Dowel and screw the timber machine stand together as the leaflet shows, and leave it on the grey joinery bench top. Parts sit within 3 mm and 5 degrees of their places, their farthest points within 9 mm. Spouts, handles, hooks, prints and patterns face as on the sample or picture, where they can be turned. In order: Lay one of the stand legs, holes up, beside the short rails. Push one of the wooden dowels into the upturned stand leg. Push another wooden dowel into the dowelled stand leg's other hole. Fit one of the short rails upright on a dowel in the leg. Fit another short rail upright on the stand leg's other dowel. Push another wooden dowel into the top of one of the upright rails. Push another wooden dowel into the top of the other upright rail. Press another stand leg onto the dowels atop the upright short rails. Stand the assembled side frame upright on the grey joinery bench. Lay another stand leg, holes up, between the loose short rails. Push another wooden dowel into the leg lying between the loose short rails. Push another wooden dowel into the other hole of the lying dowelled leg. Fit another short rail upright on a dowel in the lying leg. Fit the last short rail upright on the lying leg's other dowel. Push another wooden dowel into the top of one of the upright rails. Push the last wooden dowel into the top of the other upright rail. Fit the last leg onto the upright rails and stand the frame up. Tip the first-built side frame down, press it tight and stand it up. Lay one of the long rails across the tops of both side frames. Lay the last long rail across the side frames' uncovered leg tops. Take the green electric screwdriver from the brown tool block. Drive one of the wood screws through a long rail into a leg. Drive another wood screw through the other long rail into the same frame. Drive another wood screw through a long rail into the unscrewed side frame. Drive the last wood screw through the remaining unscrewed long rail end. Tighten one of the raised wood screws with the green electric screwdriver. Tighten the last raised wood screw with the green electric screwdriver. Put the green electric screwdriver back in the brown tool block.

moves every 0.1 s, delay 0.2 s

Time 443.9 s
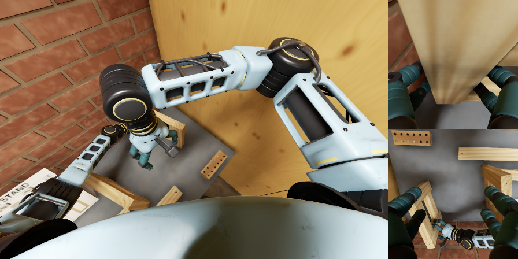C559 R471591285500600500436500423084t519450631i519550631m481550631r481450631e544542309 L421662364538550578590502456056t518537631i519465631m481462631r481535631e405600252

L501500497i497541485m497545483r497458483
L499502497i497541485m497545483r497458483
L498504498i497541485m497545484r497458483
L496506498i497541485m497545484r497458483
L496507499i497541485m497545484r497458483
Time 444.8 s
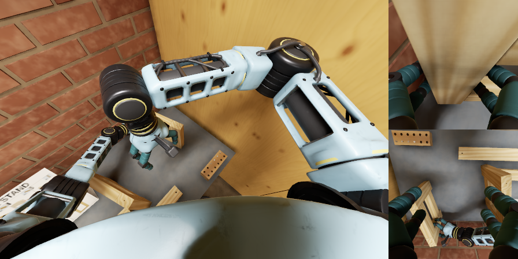C559 R471591285500600500436500423084t519450631i519550631m481550631r481450631e544542309 L420666364539550578590499456056t519537631i519464631m481463631r481535631e409601255

L497507499t500472493i497540486m497542485r497460485
Lt500473493i497539486m497541486r497461485
L500501498501501504500t500474494i497539487m497540487r497462486
L500500497501501504500i497538487m497540487r497462486
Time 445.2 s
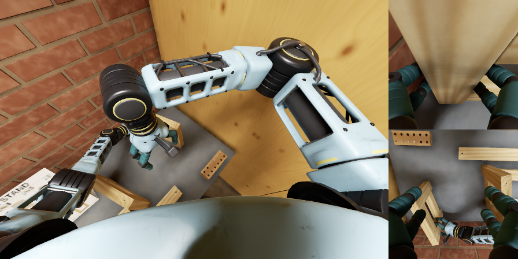C559 R471591286500600500436500423084t519450631i519550631m481550631r481450631e544542309 L417670365540549577590496456056t519536631i519464631m481463631r481535631e413600261

Li497538487m497540487r497462486
Li497538487m497540487r497462486
Li497538487m497540487r497462486
L500495498i497538487m498540487r498462486
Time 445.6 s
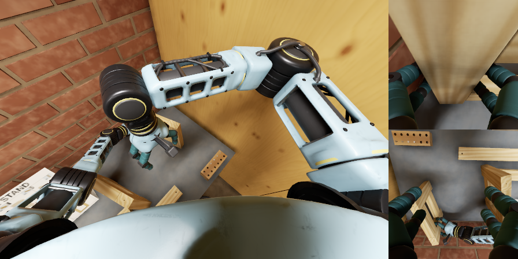C559 R471591286500600500436500423084t519450631i519550631m481550631r481450631e544542310 L417670365539549577590497456056t520536631i519463631m481463631r481535631e413600261

L500490498i498538487m498540487r498462486
L500484498i498538487m498540487r498462486
L501481498i498538487m498540487r498462486
L502479498i498538488m498539487r498462487
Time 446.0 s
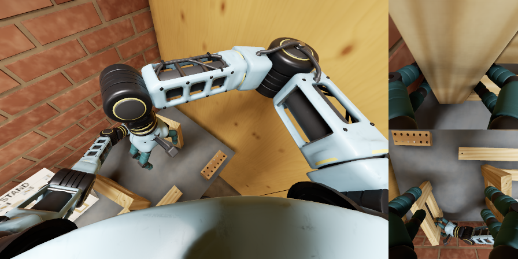C559 R471591286500600500436500423084t519450631i519550631m481550631r481450631e544542309 L417669365539550577590498456056t520536631i519464631m481463631r481535631e411600259

L503480498i498538488m498540487r498462487
L502484498t500473493i498539487m498541486r498462486
Lt500472493i498540486m498544485r498461485
L501493498t500471492i498541485m498545484r498460484
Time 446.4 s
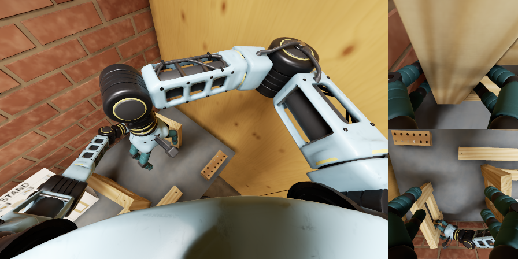C559 R471591285500600500436500423084t519450631i519550631m481550631r481450631e544542309 L417663365538550578590502456056t519537631i519464631m481462631r481534631e406600254

Li498541485m498544484r498460484
Li498541485m498544484r498460484
Li498540485m498544484r498460484
L502496497i498540485m498544484r498460484
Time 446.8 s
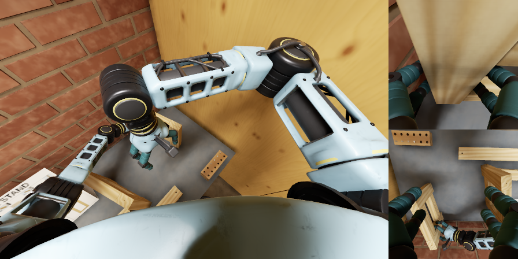C559 R471591285500600500436500423084t519450631i519550631m481550631r481450631e544542309 L417662364537550578589503455056t518537631i519464631m481462631r481534631e405600253

L505496497498500496500i498540485m498544484r498460484
L509496496i498540485m498544484r498460484
L513496496498500495500t501470492i498540485m498544484r498460484
L513496496i498541485m498545484r498459484e500499501
L510495497499500495500i498541485m498545483r498459483e500499502
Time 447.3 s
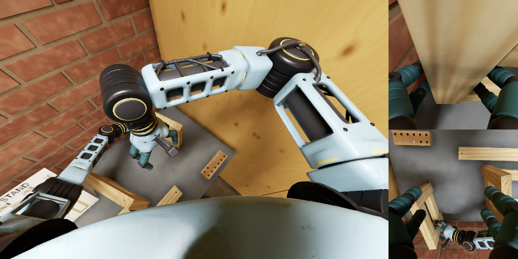C559 R472591285500600500436500423084t519450631i519550631m481550631r481450631e544542309 L419662364538550578589502455056t518537631i519465631m481462631r481534631e405600252

Li498541485m498545483r498459483e500498503
L502496497i498541485m498545483r498459483
Li498541485m498545483r498459483
Li498541485m498545484r498459483
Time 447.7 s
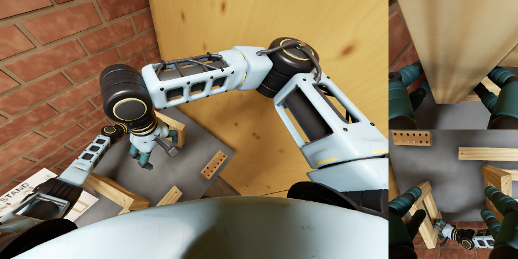C559 R471591285500600500436500423084t519450631i519550631m481550631r481450631e544542309 L421662364538550578589501455056t518537631i519465631m481462631r481534631e405600252

L501496497498500496500i498541485m498545484r498459483
Li498541485m498545483r498459483
L501498497i498541485m498545483r498459483
L500500497i498541485m498545484r498459483
L499502497i498541485m498545484r498459483
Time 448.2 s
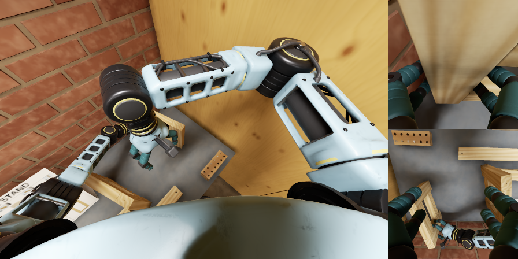C559 R471591285500600500436500423084t519450631i519550631m481550631r481450631e544542309 L421662364539550578589500455056t518537631i519465631m481462631r481534631e405600252

L498503498i498541485m498545484r498459483
L497505499i497541485m498545484r498459483
L496507499i497541485m498545484r498459483
L495508499i497541485m497545484r498459483
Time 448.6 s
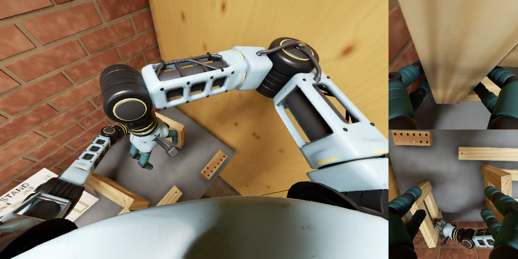C559 R471591285500600500436500423084t519450631i519550631m481550631r481450631e544542309 L421664364539550578589500455056t518537631i519465631m481462631r481534631e407601253

L495509499i497541486m497545484r497459484
L494510499i497541486m497544484r497460484
L495509499t500472493i497540486m497543485r497460485
L497506498t500473494i497540487m497542486r497461486
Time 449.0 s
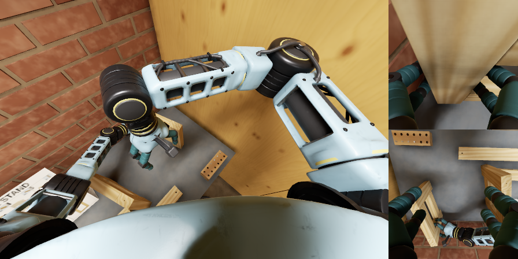C559 R471591285500600500436500423084t519450631i519550631m481550631r481450631e544542309 L418668364540549577589497455056t519536631i519464631m481462631r481535631e411600258

L499502498i497539487m497542486r497462486
Lt500474494i497539487m497541486r497462486
Li497539487m497541486r497463486
Li497539487m497541486r497463486
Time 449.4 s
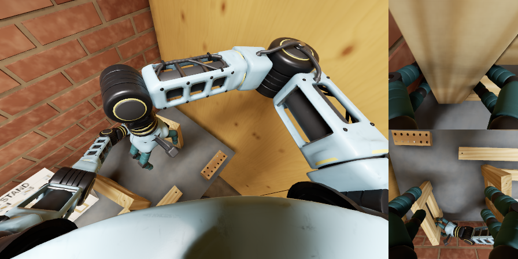C559 R471591285500600500436500423084t519450631i519550631m481550631r481450631e544542309 L417670365541549577590495456056t519536631i519463631m481462631r481535631e413600261

Li497539487m497541486r498463486
L501494499i497539487m498541486r498463486
L501489498i498539487m498541486r498463486
L501483498i498539487m498541486r498463486
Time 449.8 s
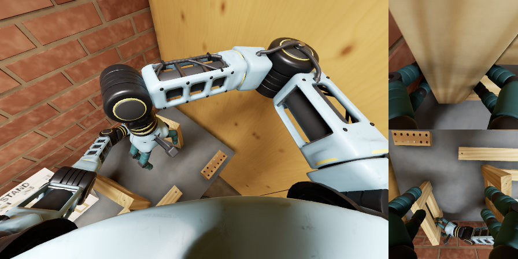C559 R471591286500600500436500423084t519450631i519550631m481550631r481450631e544542310 L417670365540549577590496456056t519536631i519463631m481462631r481535631e412600261

L501480498i498538488m498541487r498463487
L501478498t500474494i498538488m498540487r498463487
L502480498i498538487m498541486r498463486
L502484498t501471493i498540486m498544485r498461485
